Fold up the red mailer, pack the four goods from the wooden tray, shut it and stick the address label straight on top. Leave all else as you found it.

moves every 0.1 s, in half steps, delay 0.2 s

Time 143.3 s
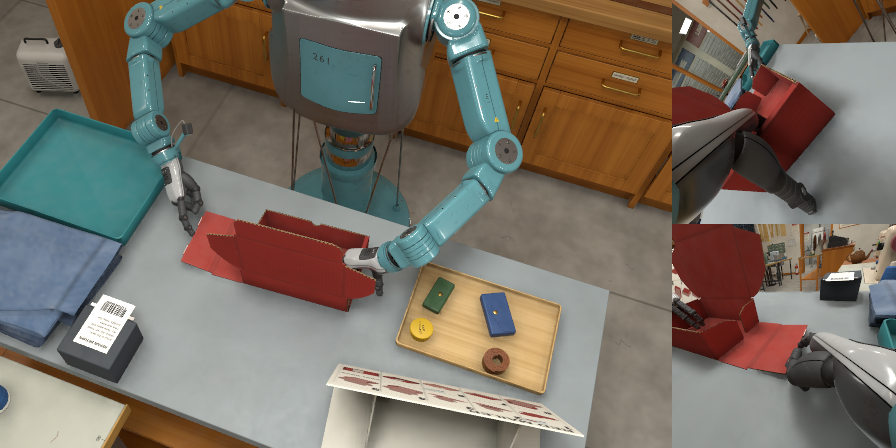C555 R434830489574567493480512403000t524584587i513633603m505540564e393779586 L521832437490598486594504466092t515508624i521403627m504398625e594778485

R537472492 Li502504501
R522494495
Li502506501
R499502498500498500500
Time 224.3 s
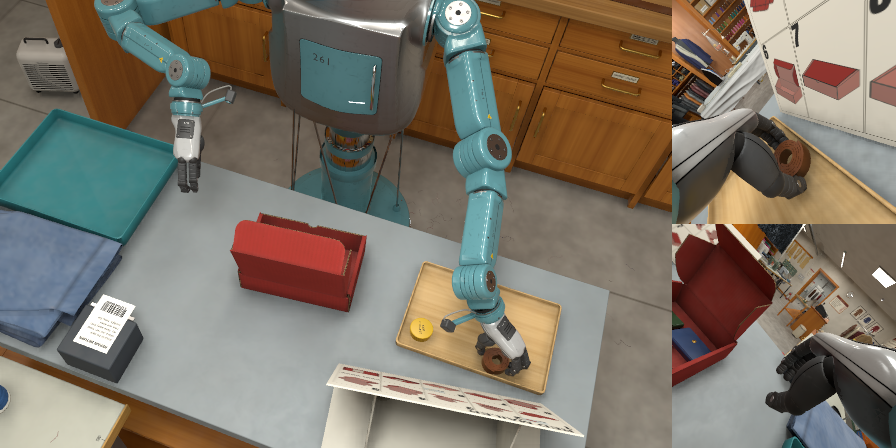C555 R434786472498598479494479402031t515524625i521570625m504570626e387750561 L594830391500600500419500559048t515485624i521422625m504423625e584768478

L485416519500518500500t501480497i500514498m500508499e579492521
L471440536500532500500
L457460551502544500500
L443472567502558500500
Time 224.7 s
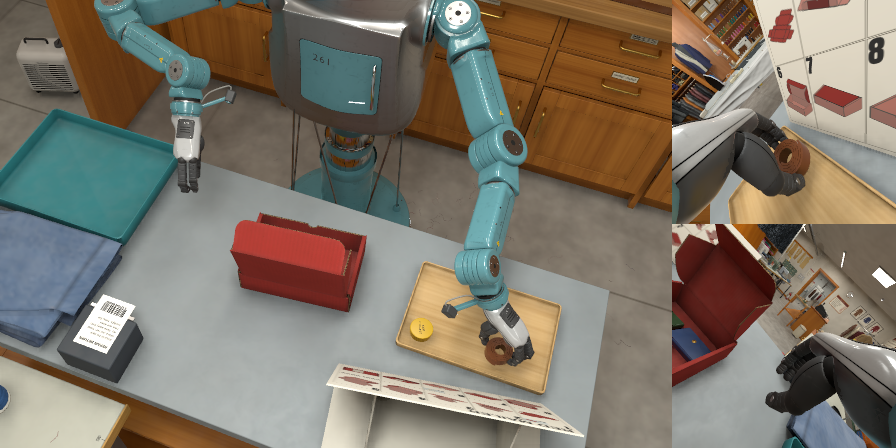C555 R434786472499598479494479402031t515524625i521570625m504570626e387750560 L592816394501600499424501565046t515484624i522422625m504423625e599767481

L434482579502568500500
L431488582502570500500
L431488582502572500500
L429490584502572500500e554478540
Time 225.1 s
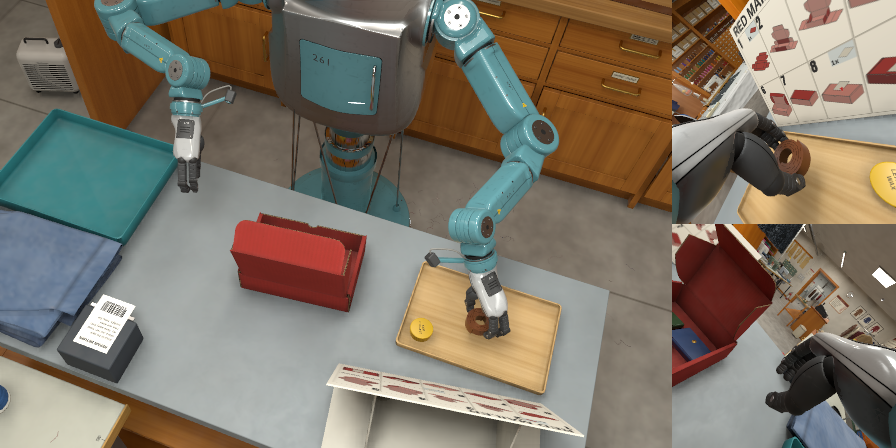C555 R434786472499598479494479402031t515524625i521570625m504570626e387750560 L580811409501600499459501591046t515484624i522422625m504424625e616768491

L429488584501572502500
L429490582503572503500
L430490580504572501500
L429488582502572500500
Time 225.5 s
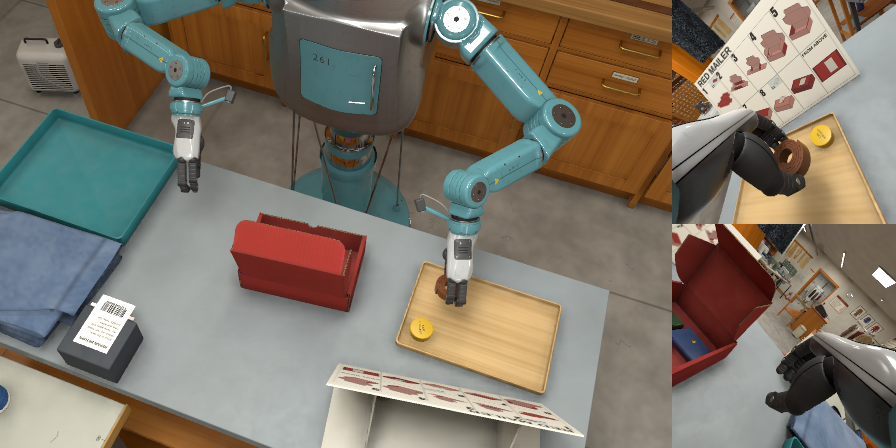C555 R434786472499598479494479402031t515524625i521570625m504570626e387750561 L565808427501600499510501599046t515484624i522422625m504424625e626764498

L426488579501572502500
L422490570501572502500
L413492555502572500500
L402496540502572500500
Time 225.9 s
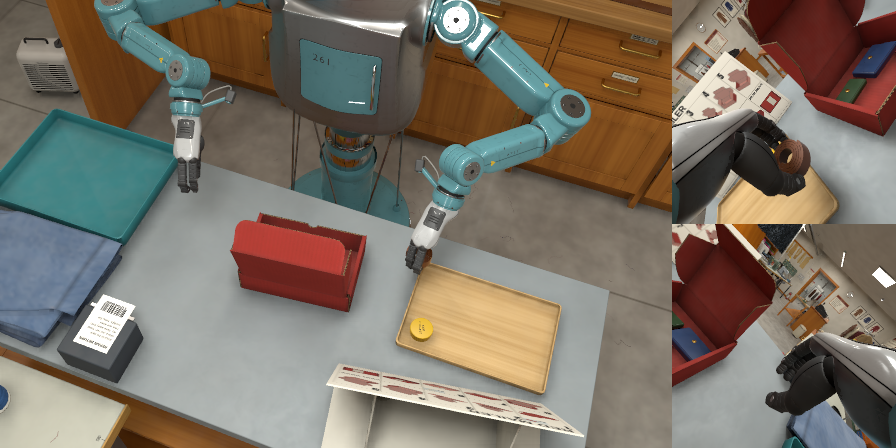C555 R434786472498598479494479402031t515524625i521570625m504570626e387750561 L550806444501600499559500581046t515484624i522422625m504424625e628762500

L393498526502572500500
L386502512502570500500
L380502502500570500500
L379504500500570502500
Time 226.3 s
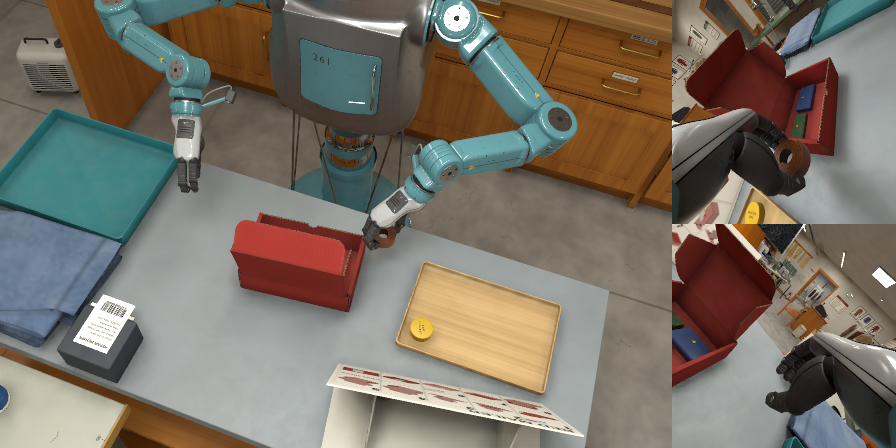C555 R434786472498598479494479402031t515524625i521570625m504570626e387750560 L529805453501600500592499540046t515484624i522422625m504424625e613768489

L397502500500560502500
L442500501500534502500e441496474
hold
Lt502480496i498514498m501507498
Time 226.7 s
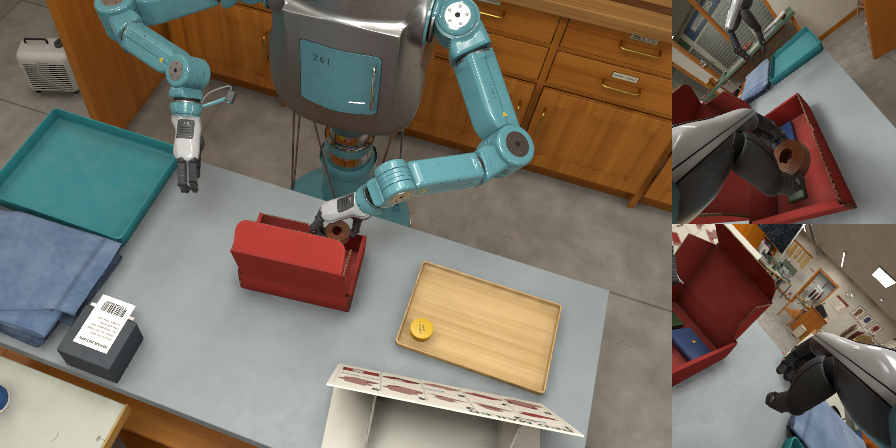C555 R434786471498598479494479402031t515524625i521570625m504570626e387750560 L506806453500600500600500495046t515484624i522422625m503424625e592770480

hold
hold
L498530500
L496560499
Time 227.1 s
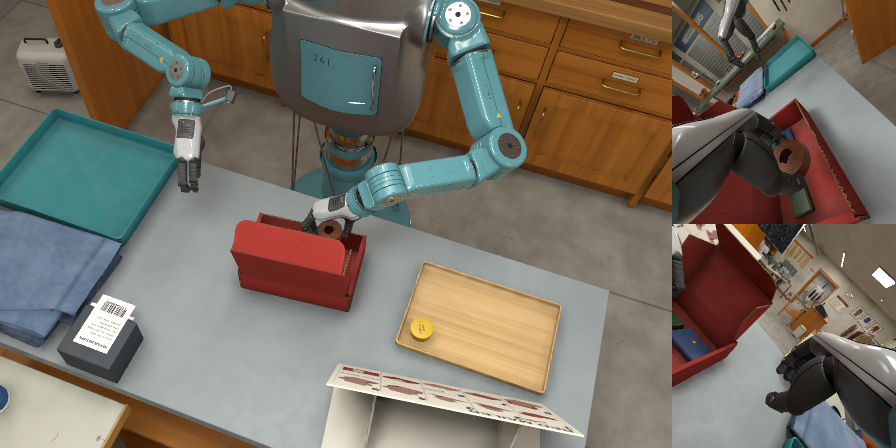C555 R434786472498598479494479402031t515524625i521570625m504570626e387750560 L506806453500600500600500493046t515484624i521422625m504424625e593770480

L494576501
L496574499
L500570500
L502562500
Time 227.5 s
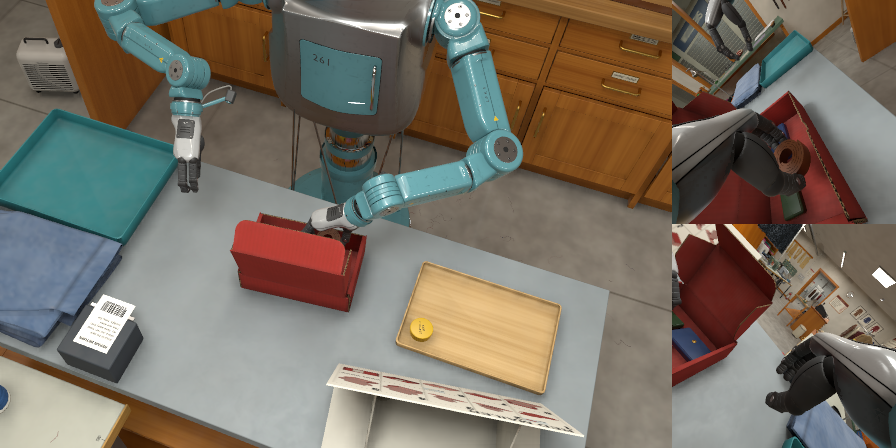C555 R434786472498598479494479402031t515524625i521570625m504570626e387750560 L505818453500600500600500493046t515484624i521422626m504424625e591776483

L500550500
L500536500
L500518500
hold
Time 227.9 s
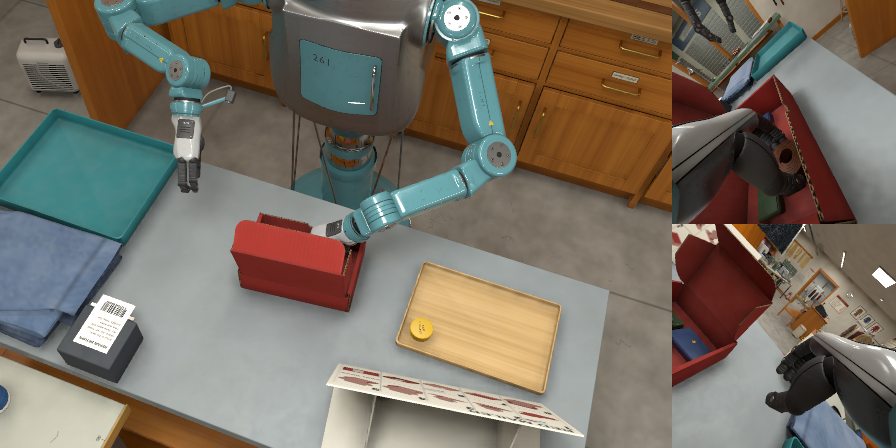C555 R434786472498598479494479402031t515524625i521570625m504570626e387750560 L505830453500600500600500494046t515484624i521422626m504424625e590780485

hold
L500500500t501484498i500510499m501505499
L500498500t500495500i500503500m500502500
L500496500t500501500i500499500m500499500
L500486500t500501500m500499500
L500456500t500501500i500498500m500498500
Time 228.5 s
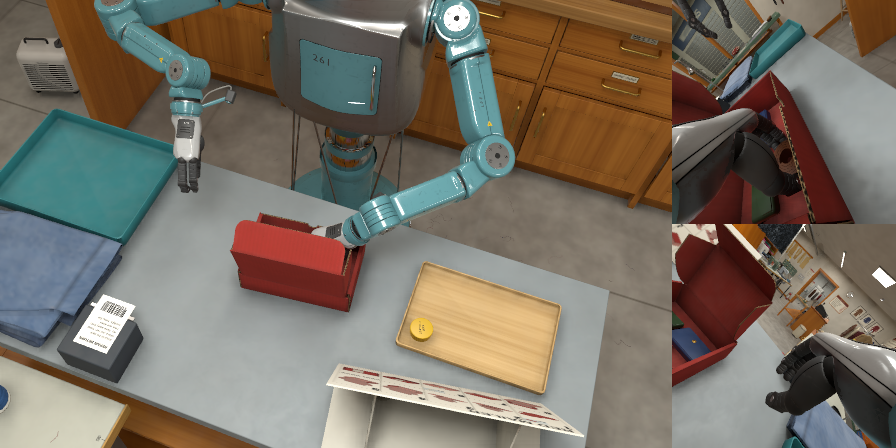C555 R434786472498598479494479402031t515524625i521570625m504570626e387750560 L505831453500600500600500494048t515486625i521422626m504424625e590780485

L500422500t500502500i500498500m500497500
L500396500t500504500i500495500m500494500
L508388500500494498500t500503500i500497500m500495500e513448479
L539408499500472498500
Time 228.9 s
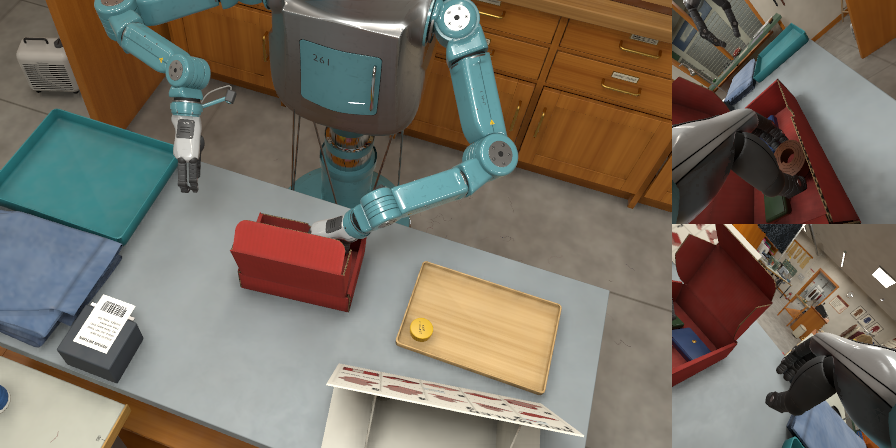C555 R434786472498598479494479402031t515524625i521570625m504570626e387750560 L505819453500600500600500494052t515488625i521419626m504421625e592775482

L576440500500448500500
L597472500500434502500
L603490500502430500500
L599500497502428500500
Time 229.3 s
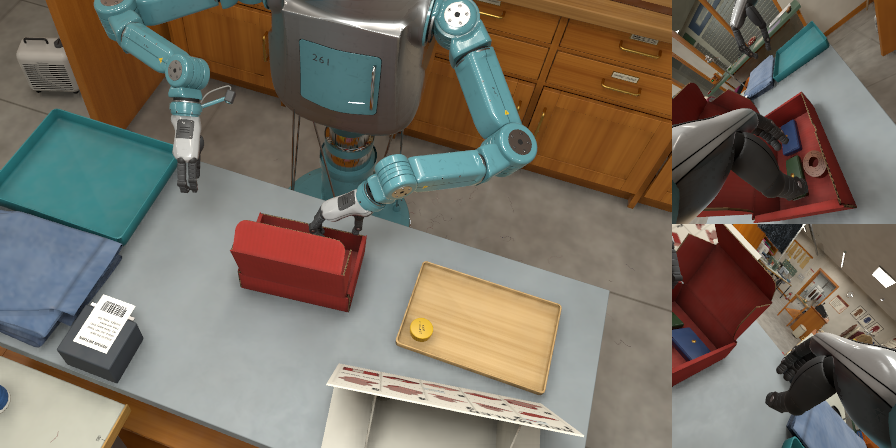C555 R434786472499598479494479402031t515524625i521570625m504570626e387750560 L516802453500600499598500520058t515490625i521417626m504417625e607768485

L596502492500428500500
L586504477500428500500
L573506462502426500500
L557510444502426500500
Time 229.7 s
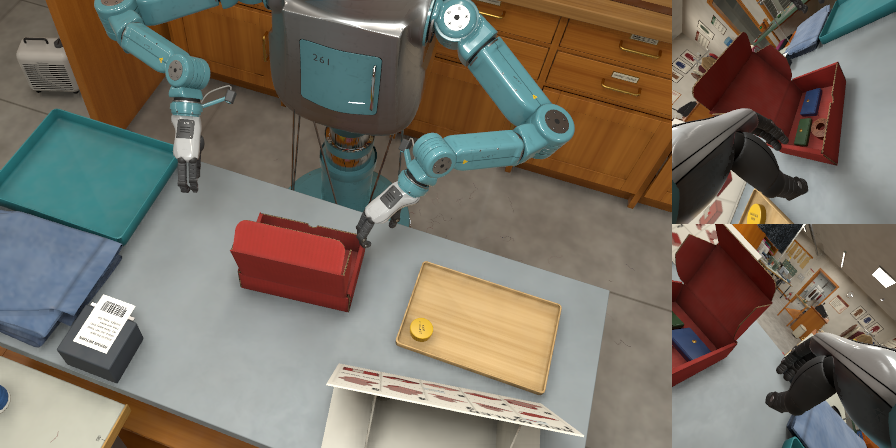C555 R434786472499598479494479402031t515524625i521570625m504570626e387750560 L537802451500600499574500567058t515490625i521417626m504417625e623764495

L545514431500428500500
L534514420500428500500
L527514412500426500500e444520460
L522516407499426498500
